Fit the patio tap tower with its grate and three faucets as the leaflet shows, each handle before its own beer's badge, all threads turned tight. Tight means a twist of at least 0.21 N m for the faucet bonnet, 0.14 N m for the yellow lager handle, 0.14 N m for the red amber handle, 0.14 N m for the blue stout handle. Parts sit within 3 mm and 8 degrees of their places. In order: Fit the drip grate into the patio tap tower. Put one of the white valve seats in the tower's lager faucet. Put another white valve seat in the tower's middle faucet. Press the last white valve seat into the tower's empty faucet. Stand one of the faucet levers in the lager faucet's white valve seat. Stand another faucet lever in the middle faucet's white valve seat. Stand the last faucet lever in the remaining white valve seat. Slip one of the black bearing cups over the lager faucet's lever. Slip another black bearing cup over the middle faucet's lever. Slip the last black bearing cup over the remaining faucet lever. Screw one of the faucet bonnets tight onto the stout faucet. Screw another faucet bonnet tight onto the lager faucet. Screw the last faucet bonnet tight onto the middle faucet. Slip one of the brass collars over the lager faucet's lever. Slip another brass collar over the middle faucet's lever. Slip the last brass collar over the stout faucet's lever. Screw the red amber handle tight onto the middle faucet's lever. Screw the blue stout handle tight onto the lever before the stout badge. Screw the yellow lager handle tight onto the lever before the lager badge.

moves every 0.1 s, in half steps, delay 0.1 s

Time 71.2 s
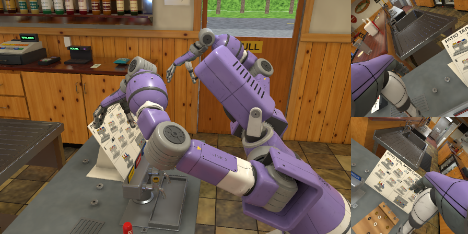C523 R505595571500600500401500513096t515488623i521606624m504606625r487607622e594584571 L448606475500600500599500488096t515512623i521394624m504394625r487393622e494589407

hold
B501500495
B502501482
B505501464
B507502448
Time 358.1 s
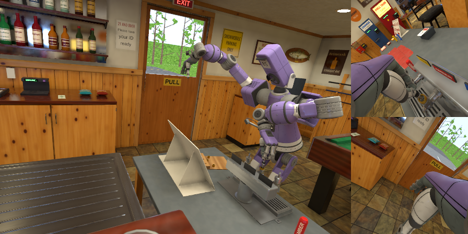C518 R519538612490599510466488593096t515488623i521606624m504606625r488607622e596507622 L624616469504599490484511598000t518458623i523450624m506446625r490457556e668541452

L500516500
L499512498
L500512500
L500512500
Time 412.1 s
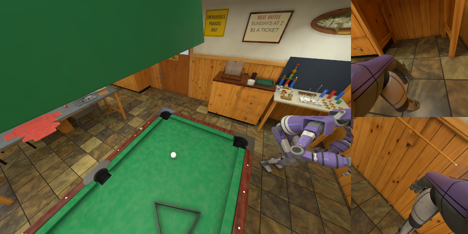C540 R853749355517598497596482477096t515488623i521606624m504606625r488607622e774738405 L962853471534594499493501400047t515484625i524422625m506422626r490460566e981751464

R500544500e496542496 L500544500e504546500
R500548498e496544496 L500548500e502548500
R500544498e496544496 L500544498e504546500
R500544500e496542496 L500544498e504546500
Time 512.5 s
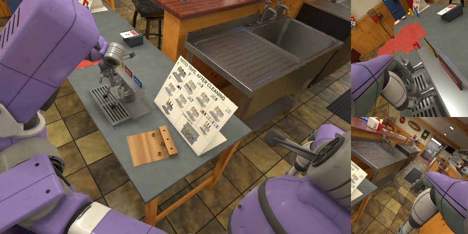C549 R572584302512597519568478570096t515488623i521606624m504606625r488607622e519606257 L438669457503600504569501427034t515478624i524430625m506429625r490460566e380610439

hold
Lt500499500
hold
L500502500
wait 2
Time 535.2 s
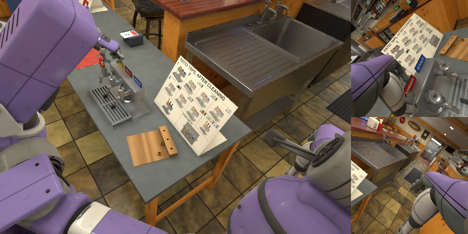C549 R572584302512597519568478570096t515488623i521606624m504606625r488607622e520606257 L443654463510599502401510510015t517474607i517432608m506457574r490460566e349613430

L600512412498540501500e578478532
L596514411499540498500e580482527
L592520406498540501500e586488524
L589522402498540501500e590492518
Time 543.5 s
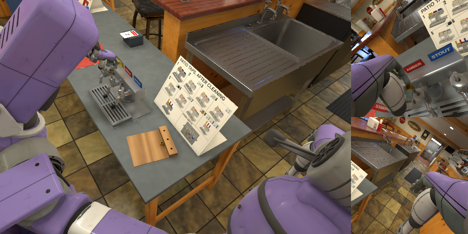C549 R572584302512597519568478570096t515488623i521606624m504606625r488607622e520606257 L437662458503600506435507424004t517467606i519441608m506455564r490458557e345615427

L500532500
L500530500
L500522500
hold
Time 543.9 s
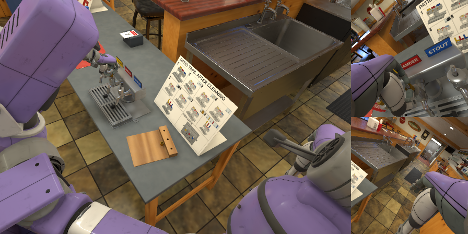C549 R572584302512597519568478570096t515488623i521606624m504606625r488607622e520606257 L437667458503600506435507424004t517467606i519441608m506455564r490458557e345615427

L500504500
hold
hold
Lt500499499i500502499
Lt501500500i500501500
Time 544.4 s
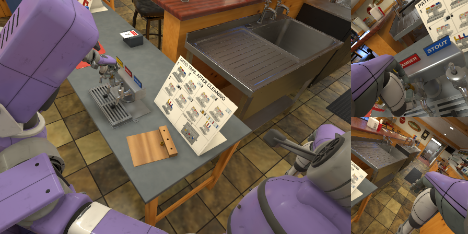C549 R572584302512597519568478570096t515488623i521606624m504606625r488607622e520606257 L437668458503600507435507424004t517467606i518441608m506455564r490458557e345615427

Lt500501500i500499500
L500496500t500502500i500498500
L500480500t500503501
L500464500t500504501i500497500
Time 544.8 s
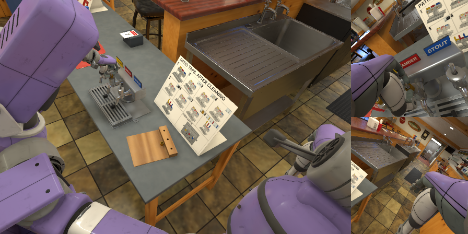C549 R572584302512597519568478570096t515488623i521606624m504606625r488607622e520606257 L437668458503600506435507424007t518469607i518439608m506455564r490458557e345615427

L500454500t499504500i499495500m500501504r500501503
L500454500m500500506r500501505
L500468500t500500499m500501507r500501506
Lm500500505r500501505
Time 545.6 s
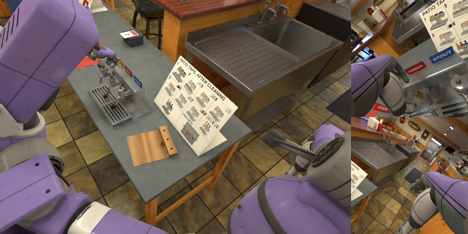C549 R572584302512597519568478570096t515488623i521606624m504606625r488607622e520606257 L437658458503600507435507424013t517472606i517433608m506456574r490460565e345614427

L522466483500518500500
L551474461500542500500
L581490440500564500500
L596506427498578499500e555472524
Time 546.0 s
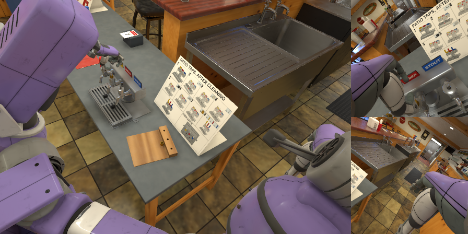C549 R571584302512597519568478570096t515488623i521606624m504606625r488607622e520606258 L444653452504600506421507438016t517474606i517432608m506456574r490459566e347613428

L600514420498582499500e566468529
L598520419499582498500e581468529
L595528417499580498500e591476528
L590536421497576497500e598486524
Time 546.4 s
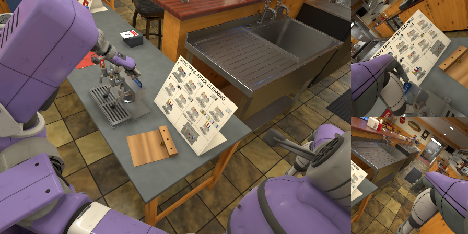C549 R572584302512597519568478570096t515488623i521606624m504606625r488607622e520606257 L465656436506600502401506491016t517474606i517432608m506456574r490459566e361606434

L588544419497576497500
L584554420498574499500
L584564420498572499500
L580572422498568499500
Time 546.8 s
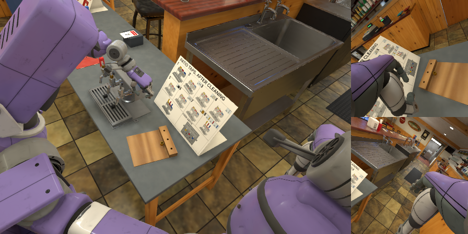C549 R571584302512597519568478570096t515488623i521606624m504606625r488607622e520606258 L482666419506600497410507542016t517474606i517432608m506456574r490459566e382606439

L573574426499564498500e619556487
L568582425499564498500e622562474
L565586428499560498500e618566463
L558592434499554498500e609570451
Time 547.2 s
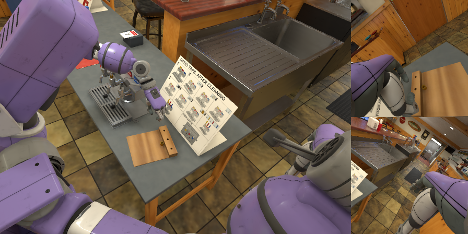C549 R571584302512597519568478570096t515488623i521606624m504606625r488607622e520606258 L497681404505600493438508578016t517474606i517432608m506456574r490459566e408617436

L548592443499548498500e598568443
L534578459499534498500
L518562476500518500500
L508532492502506499500
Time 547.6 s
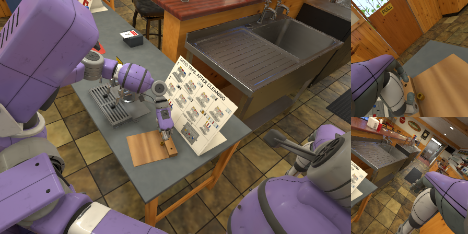C549 R572584302512597519568478570096t515488623i521606624m504606625r488607622e520606257 L506699393503600491463509592016t517474606i517432608m506456574r490459566e428631426

L501512498
hold
hold
hold
L500516500
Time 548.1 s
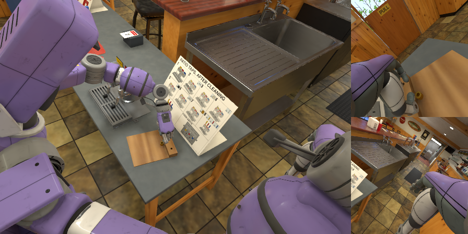C549 R572584302512597519568478570096t515488623i521606624m504606625r488607622e520606257 L506701393503600492464509593016t517474606i517432608m506456574r490459566e430633424

L499534498
L499546498
L500546500
L500538500
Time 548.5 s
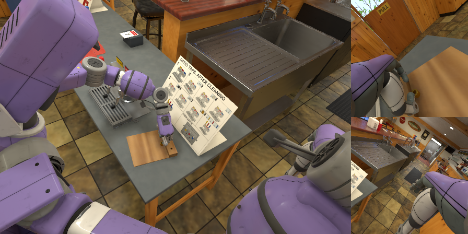C549 R572584302512597519568478570096t515488623i521606624m504606625r488607622e520606257 L506707393503600492464509593016t517474606i517432608m506456574r490459566e431637422

L499528498
L500514500
hold
hold
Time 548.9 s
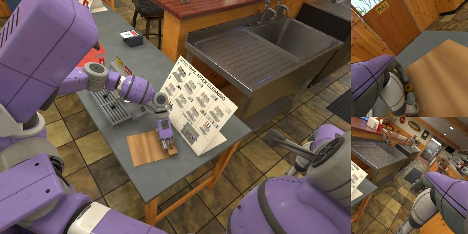C549 R572584302512597519568478570096t515488623i521606624m504606625r488607622e520606257 L506713392503600492464509593016t517474606i517432608m506456574r490459566e432641420

hold
Lt500495500i500505500
hold
Li501505500
Lt500498500i501506500
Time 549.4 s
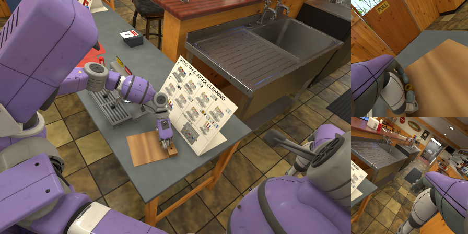C549 R572584302512597519568478570096t515488623i521606624m504606625r488607622e520606257 L506713393503600492464509593010t518471607i517436608m506456574r490459566e431641420

Li501506500
Lt500498500i501506500
Lt500500499i500501499
Lt500499499i500502498m500500499r500500499
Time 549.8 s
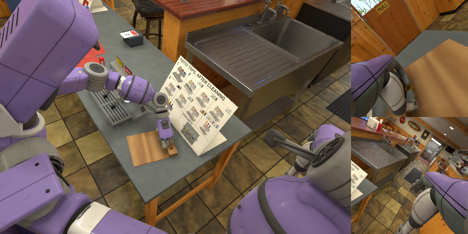C549 R572584302512597519568478570096t515488623i521606624m504606625r488607622e520606257 L506713392503600492464509593006t518469607i519441609m506456574r490459566e431641420

Lt500497498i500503497m500500497r500500497
hold
L500498500t500497499i501504499m500500497r500500497
L500496500m500500497r500500497
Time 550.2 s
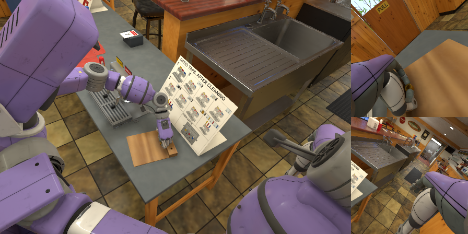C549 R572584302512597519568478570096t515488623i521606624m504606625r488607622e520606257 L506713393503600492464509593005t518468606i518441607m506456571r490459563e432641420

L500492500t500499499i501503499m500500497
L500486500i500503499m500500497r500499498e500486506
L500480500e498482509
L500472500e497480511
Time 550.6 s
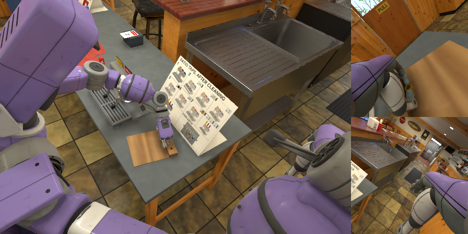C549 R572584302512597519568478570096t515488623i521606624m504606625r488607622e520606257 L506711393503600492464509593005t518468606i518441608m507456568r490459560e431640421

L500474500m500500501
hold
hold
hold
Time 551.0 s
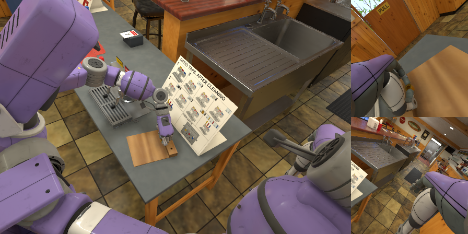C549 R572584302512597519568478570096t515488623i521606624m504606625r488607622e520606258 L506707393503600492464509593005t518468606i518441608m507456568r490458560e431636422

L488480510500492500500
L475456522500480500500
L454432542502462499500
L437424551500450500500e389430564
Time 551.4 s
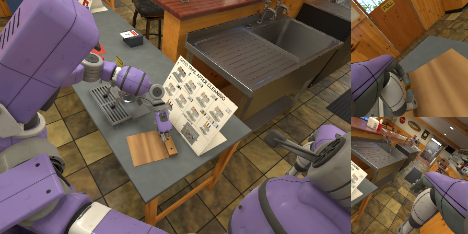C549 R572584302512597519568478570096t515488623i521606624m504606625r488607622e520606258 L503701395504600493456508589005t518468606i518441608m507456568r490458560e426634426

L427418560500442500500e377420557
L424416563500438500500i501504498m500500499e373418542
L424422563500440500500t500498499e380426525
L427422564500438500500i501505498m500500498r500500499
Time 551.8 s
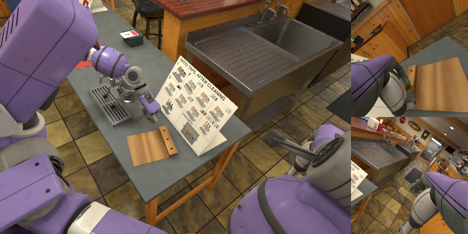C549 R572584302512597519568478570096t515488623i521606624m504606625r488607622e520606257 L490687406506600496427507568005t518468606i518441608m507456568r490458560e402618438

L424426563499438502500m500500498r500499498
L422424563499436502500
L419428566499434502500t500498498m500499499
L421432568501434502500
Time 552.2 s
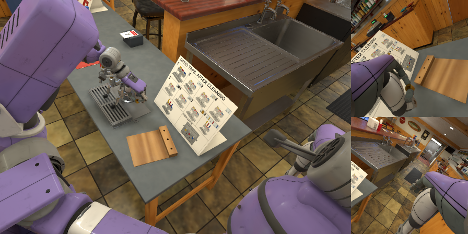C549 R572584302512597519568478570096t515488623i521606624m504606625r488607622e520606258 L473669421508600499403508524004t518468607i518441608m507456565r490457558e377607438

L420438570501432504500
L423448567499434504500
L437472555499446502500
L457494539501464502500
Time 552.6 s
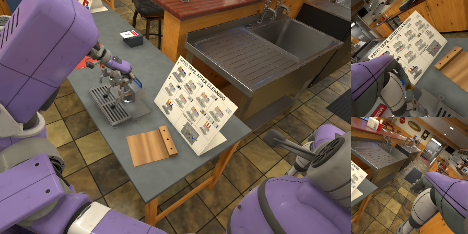C549 R572584302512597519568478570096t515488623i521606624m504606625r488607622e520606257 L457657435507600502403507478005t518468606i518441608m507455565r490457558e356608433

L479506522501482504500
L492504508t500499499i500503498
Lm500501501r500501501
Lm500501502r500501502
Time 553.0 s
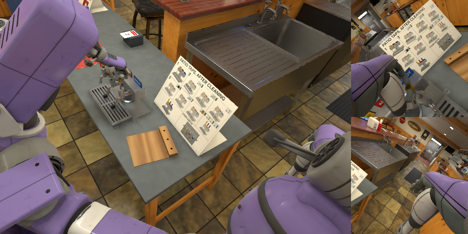C549 R572584302512597519568478570096t515488623i521606624m504606625r488607622e520606257 L453657439506600503406506467005t518468606i518441608m507455565r490457558e352610431

L500502500
L500512500502500499500m500500502
L498522501
L498526499501500498500
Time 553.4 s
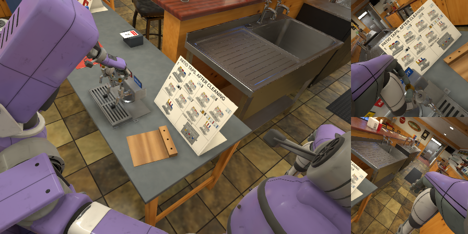C549 R572584302512597519568478570096t515488623i521606624m504606625r488607622e520606258 L452659439506600504406507467004t518468606i518441608m507456567r490458560e352611431

L498522499
L500526500
L500532500
L500530500
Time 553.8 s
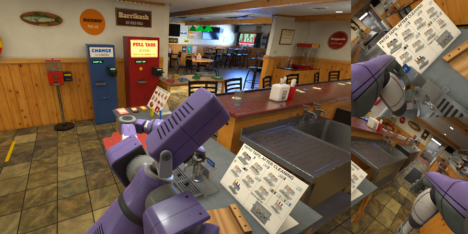C522 R637585340515597516579478557096t515488623i521606624m504606625r488607622e578607305 L543665495507600503402508484005t518468606i518441608m507456568r490458560e442613505

L500522500
L500512500
hold
hold
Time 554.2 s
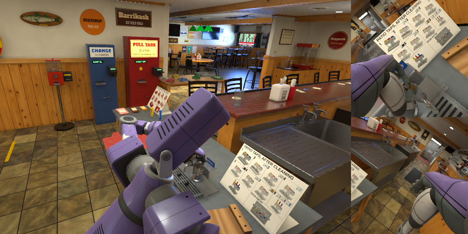C522 R637585340515597516579478557096t515488623i521606624m504606625r488607622e578608305 L543669495507600503402508484005t518468606i518441608m507456568r490458560e442614505

hold
Lt500500499i500502500
Lt500501500i500501500
Li500499500
L500498500t500502500i500498499
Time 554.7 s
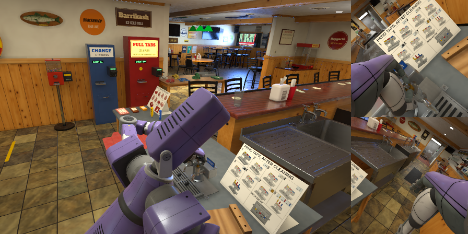C522 R637585340515597516579478557096t515488623i521606624m504606625r488607622e578608305 L543669495507600503402508484006t518469606i518440609m507456568r490458560e442614505

L500482500t500502500i500497499
L500464500t500503500i500497500
L500442500t499503500i499495500m500500502r500501502
L500430500m500500504r500501504
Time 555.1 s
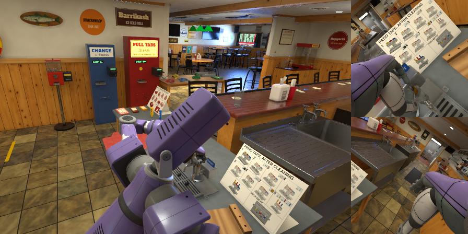C522 R637585340515597516579478557096t515488623i521606624m504606625r488607622e578608305 L543665495507600503402508484010t518471606i518437608m507456568r490458560e442613505

L500434500t500501500m500500505r500501505
L500448500
L500470500m500500502r500500502
Lr500500501
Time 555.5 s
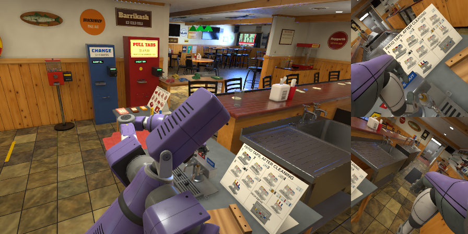C522 R637585340515597516579478557096t515488623i521606624m504606625r488607622e578608305 L543652495507600503402508484013t517473606i517434608m507456573r490460565e441612504

hold
Lm500500501
hold
B500502500
B500507500
B500512500
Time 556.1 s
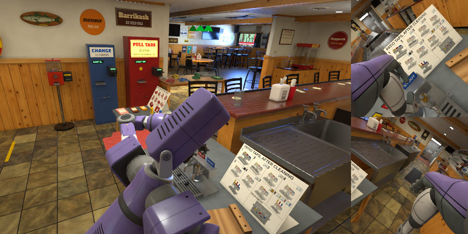C522 R637585340515597517579478557096t515488623i521606624m504606625r488607622e578608305 L543652495507600503402508484013t518473606i517433608m507456574r490460566e442611505

B500518500
B500522500
B500526500
B500530500
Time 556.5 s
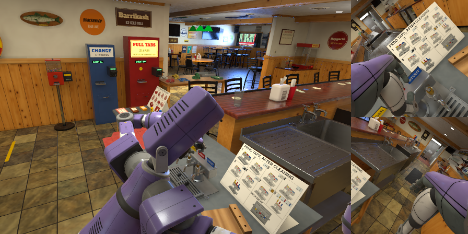C522 R633585347515597517579478557096t515488623i521606624m504606625r488607622e575608311 L539652502507600503402508484013t518473606i517433608m507456574r490460566e438611510

B500533499
B499536499
B499538500
B500539500
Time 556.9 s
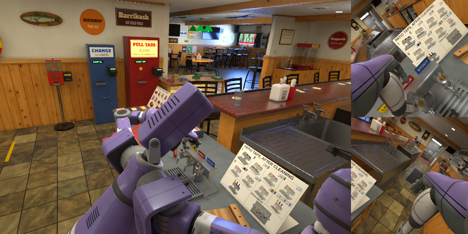C522 R626585359515597516579478557096t515488623i521606624m504606625r488607622e568608322 L532652514507600503402508484013t518473606i517433608m507456574r490460566e432611522

B500539500
B500539499
B500538500
B500537500
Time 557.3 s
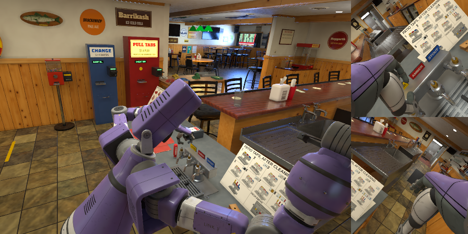C522 R618585373515597516579478557096t515488623i521606624m504606625r488607622e561608336 L525652528507600503402508484013t518473606i517433608m507456574r490460566e424611536

B500534500
B500531499
B500528499
B500524500
